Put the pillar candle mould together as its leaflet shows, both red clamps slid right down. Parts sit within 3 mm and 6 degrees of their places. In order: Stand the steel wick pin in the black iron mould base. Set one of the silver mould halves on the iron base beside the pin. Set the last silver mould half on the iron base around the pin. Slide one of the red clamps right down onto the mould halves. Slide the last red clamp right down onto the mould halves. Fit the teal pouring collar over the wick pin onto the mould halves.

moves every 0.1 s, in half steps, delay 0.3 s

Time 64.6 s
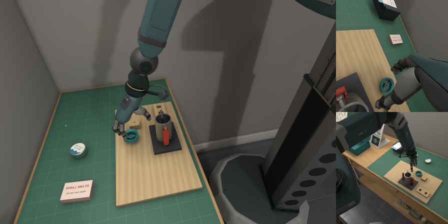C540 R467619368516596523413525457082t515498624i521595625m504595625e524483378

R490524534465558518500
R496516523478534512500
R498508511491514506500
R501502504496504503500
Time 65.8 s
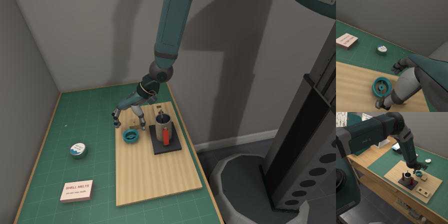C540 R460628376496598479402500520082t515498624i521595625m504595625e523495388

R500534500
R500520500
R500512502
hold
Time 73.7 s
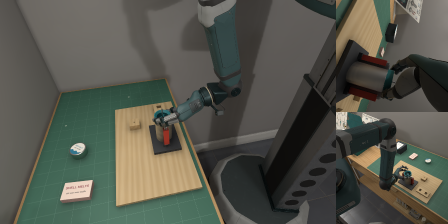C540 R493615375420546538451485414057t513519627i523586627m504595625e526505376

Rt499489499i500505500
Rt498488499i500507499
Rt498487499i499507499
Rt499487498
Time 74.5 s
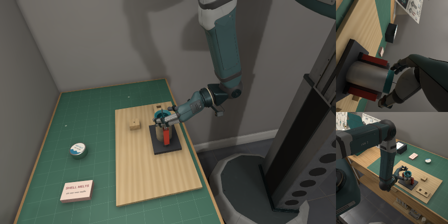C540 R493615375420546538451485414080t511500625i522595626m504595625e526505376

hold
Rt500501500
hold
R498500500502500498500
R496498501504500487500
R494494501504500477500
R492490499499506462500
R490490500491512451500
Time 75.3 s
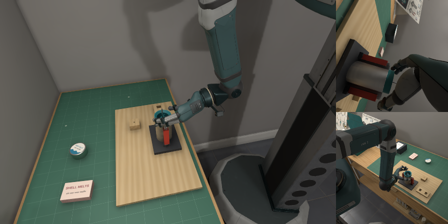C540 R493615375420546538451486414083t510498624i521597626m504595625e526505376

R490490502481520449500
R492492503471530452500
R492494503466538457500
R492496503465542463500
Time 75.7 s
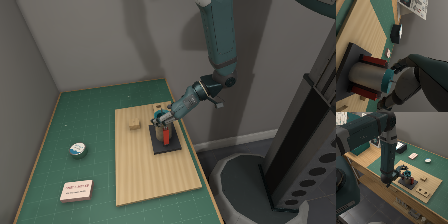C540 R492614375435565540446498416083t510498624i521597626m504595625e524491377

R494496503473536472500
R496498501480526481500
R498498500490514492500
R498500500495506497500
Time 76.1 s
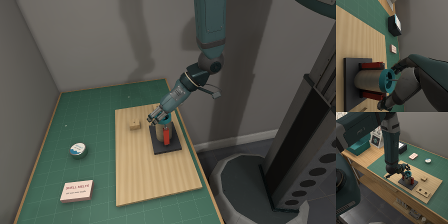C540 R491614376471590533424500435083t510498624i521597626m504595625e525476380

hold
hold
Rt501506500i500499500
Rt502513501i500492501
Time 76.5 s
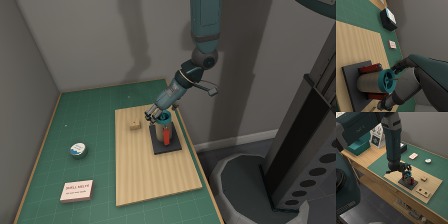C540 R491614376480594529418500442083t510498624i521597626m504595625e525475380

Rt501511502i501492501
Rt501511501i501492501
Rt501511501i501492501
Rt501511500i500492500
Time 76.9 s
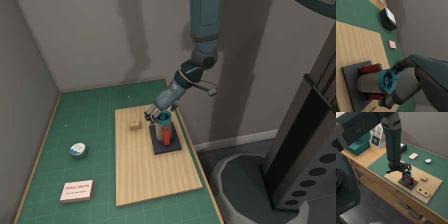C540 R491614376480594529418500442070t512508625i521591627m504595625e525475380

Rt501511500i500492500
Rt502511500i500492500
Rt502511500
Rt502511500
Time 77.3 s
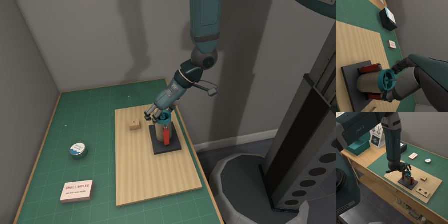C540 R491614376480594529418500442059t512516626i522585627m504595625e525475380

Rt501511499i499492500
Rt501511499
hold
R502502500
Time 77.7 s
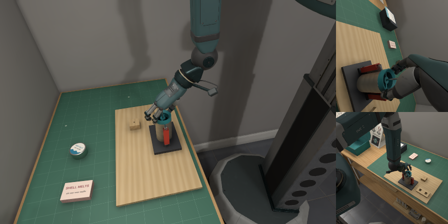C540 R491614376480594529418500442057t512518627i523586627m504595625e525475380

R502502502502496502500
R504504501510486510500
R506504499518476519500
R508506497523470526500
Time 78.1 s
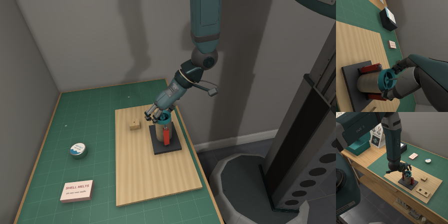C540 R491614376480593529418500442057t512519627i523586627m504595625e525475380

R506506497524470530500
R508508499524472534500
R508508499525474536500
R506506499520480533500
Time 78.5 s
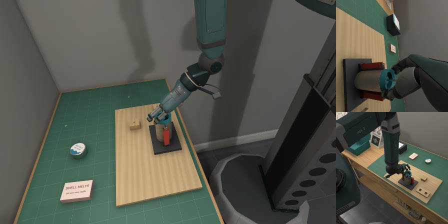C540 R492614376461585536430498429057t511519627i522587627m504595625e524479379

R504504499514486524500
R502504500508494513500
hold
hold
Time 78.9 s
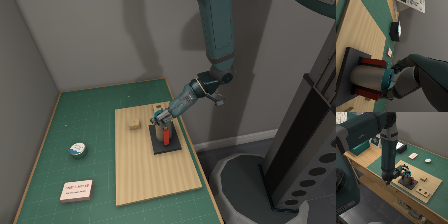C540 R492615376438568539443495418057t511519627i522587627m504595625e524489377

R502500500500500500500t499492499i500504500
Rt499489499i500503500
Rt499488499i499504500
Rt499487499i499505500
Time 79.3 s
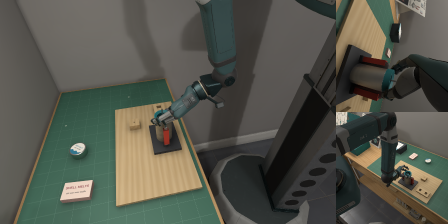C540 R492615375435565539445494417057t511519627i522587627m504595625e524492377

R498500502t499487498i499506499
Rt499489498i500508499
Rt499495499i500506499
Rt500499500i500504499
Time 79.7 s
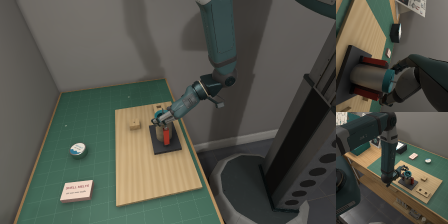C540 R492615375435565539445494417077t510502625i521593627m504595625e524492377

Ri500503499
Ri500502499
Rt500501500i499500500
hold
Rt506492500i500502500m500508500
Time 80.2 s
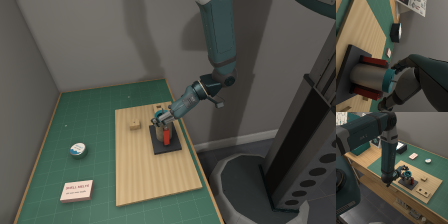C540 R492615376435565539444494417085t509498624i522601625m504595625e524492377

R500496500t506489499i500505499m500511500
R500486500i500505499
R500468500
R502448500498502498500
R504436501488508490500
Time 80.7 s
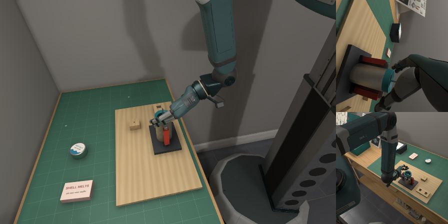C540 R492614376435565539444494417096t514490624i521604625m504604625e524492377

R507432503478518478500
R507436505463532464500
R511444506451546454500
R514450508448558448500
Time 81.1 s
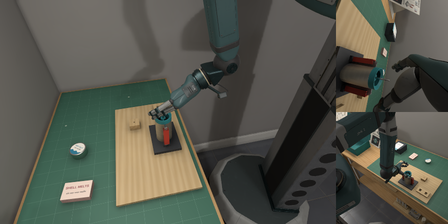C540 R493604375439570538441493420096t515488623i521604625m504606625e525482377

R514450508450564448500
R514452508455566451500
R513458506462562456500
R511472506474546468500
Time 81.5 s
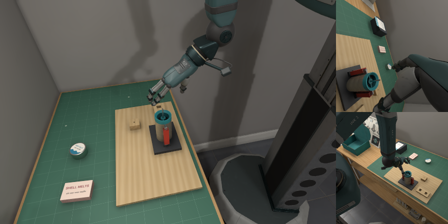C540 R497593376477594525415493447096t515488623i521604625m504606625e529459381

R505484503486528480500
R502494502494514491500
hold
hold
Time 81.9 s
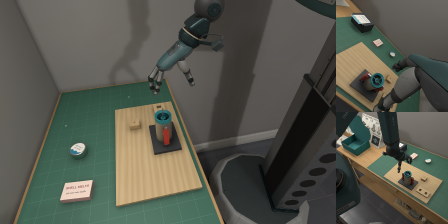C540 R501586376509600504402510483096t515488623i521604625m504606625e536444385

hold
R492510501500500502500t500509501i500495500m500489500
R484526499499502504500
R473548499498502511500t500508501i500497500m500495500
R465564498497504515500t500504500m500497500
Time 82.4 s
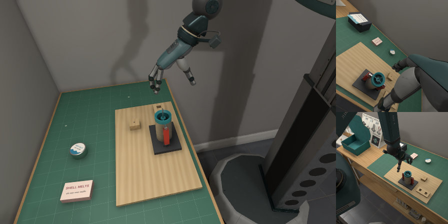C540 R501586376512599502402512486096t515488623i521604625m504606625e536444385

R465572500497504515500
R473572499496504511500i501507498m500499500
R488566500t500506501i501505499m500499500
R496558501t499500500
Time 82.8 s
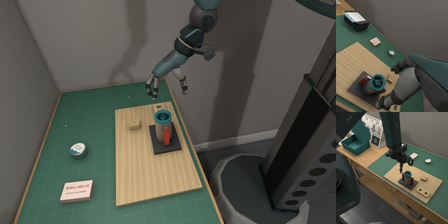C540 R496594376506600500401506488084t515497624i520595627m504597625e531453385

R498548500500500502500t500499500i500502499
R500538500
R502524500i500498499
R500514500i500497499
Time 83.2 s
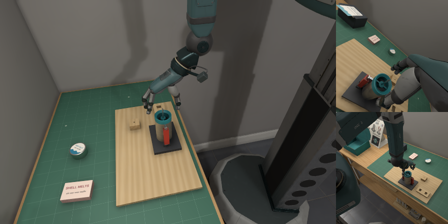C540 R492609376501600498401501490082t515501625i521599626m504595625e525470384

Ri500497500
Ri500498500
hold
hold
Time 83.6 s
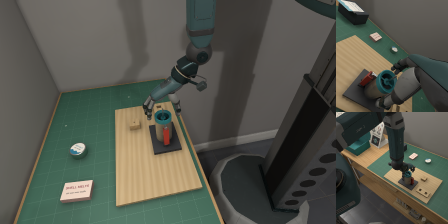C540 R492614376500600498401500489082t515499624i521597626m504595625e525473384

Rt501510501i500492501
Rt501511502i501492501
Rt500511501i501492501
Rt500511501i501492500
Rt501511500i500492500
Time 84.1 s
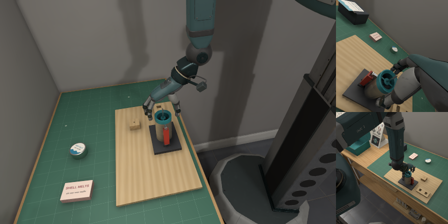C540 R492614376500600498401500489072t516506625i521589626m504595625e524473384

Rt501511500i500493500
Rt501511500i500493500
Rt500512500
Rt499512500
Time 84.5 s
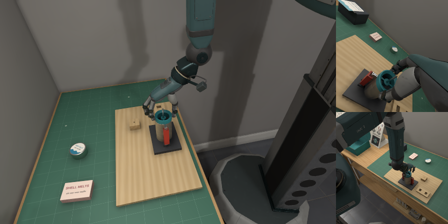C540 R492614376500600498401500489060t516514626i522584627m504595625e524473384

Rt498512499
Rt499512499
hold
hold
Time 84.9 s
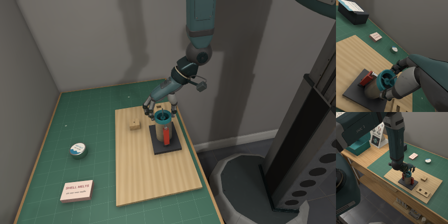C540 R492614376501600498401500489058t515517627i523585627m504595625e525473384

R502502500502498500500
R502502500504496497500
R502502500506492499500
R500502500508488501500
hold
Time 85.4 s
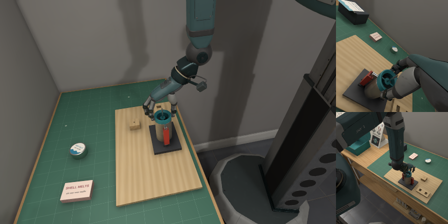C540 R492614376501600499401501488058t514518627i523586627m504595625e525473384

hold
R500502500
hold
Rt499492499i500505500
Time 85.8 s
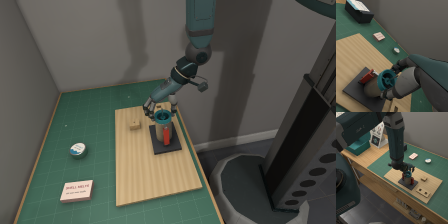C540 R492614376501600503401501483058t514518627i523586627m504595625e525473384

Rt498489499i500504500
Rt498488499i499505500
R500500500t498488499i499505500
Rt498488498i499505499
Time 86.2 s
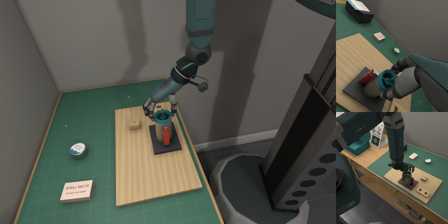C540 R492614376501600503401501483059t513517627i523586627m504595625e525473384

Rt498490498i499506499
Rt499495499i499505499
hold
Rt500501500i500503500
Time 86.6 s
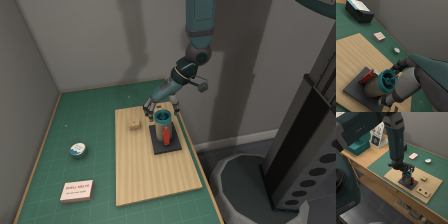C540 R492614376501600503401502483077t511502625i522593627m504595625e525473384

hold
Ri500501500
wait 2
R500494500t505490499i500506499m500511500
R500486500
R500464500t504492499i500505499m500509500
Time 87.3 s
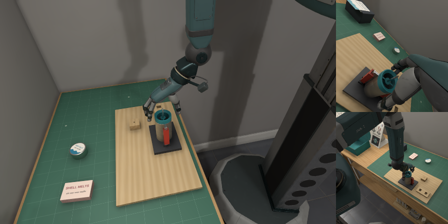C540 R492614376501600503401502483084t510498624i521600626m504595625e525473384

R502444502
R511424502499502496500
R521414502499502492500
R531412503500504488500
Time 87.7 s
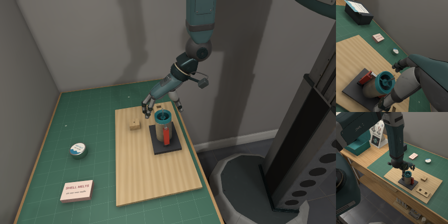C540 R492609376501600503401501483096t515488623i521606624m504606626e525470384

R537418504500504486500
R529440505500504488500
R519464503501502492500
R508486501
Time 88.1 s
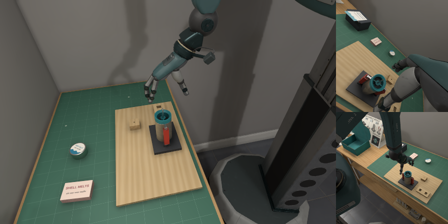C540 R498590376508600502401508485096t515488623i521605625m504606626e534448385

R502496500500500498500
hold
hold
hold
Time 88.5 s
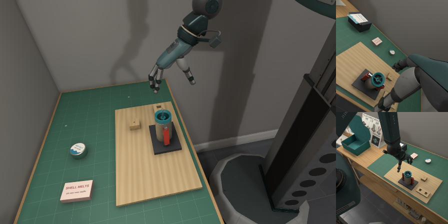C540 R501585377512599502402512486096t515488623i521605625m504606626e537443385

hold
hold
hold
hold
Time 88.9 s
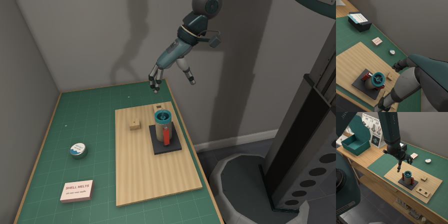C540 R501585377512599502402512486096t515488623i521605625m504606626e537443385

hold
hold
hold
hold
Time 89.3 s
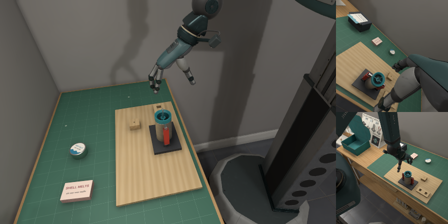C540 R501585377512599502402512486096t515488623i521605625m504606626e537443385

done
